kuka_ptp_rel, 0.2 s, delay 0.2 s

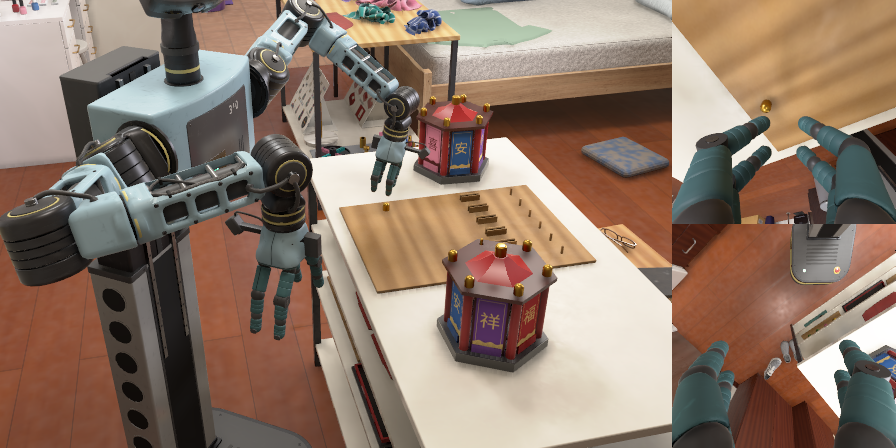R joints 121 72 -106 122 105 -97 -40, 385 -275 314, 0 0 -100, 0 100 0, 112, tips 19 -66 131, 19 66 131, -19 66 131, -19 -66 131. L joints 50 108 -82 113 -88 67 -78, 249 502 97, -17 -2 -98, 12 -99 0, 28, tips 19 22 131, 19 -22 131, -19 -22 131, -19 22 131. Torso joints 733. Base. Camera 814 -1062 979, -35 78 -51, 92 40 -1

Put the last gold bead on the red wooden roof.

L: PTP_REL {A1 -0.40, A2 -0.47, A3 -0.48, A4 -0.52, A5 -0.14, A6 -0.85, A7 -0.09}
L: GRIP(28.3)
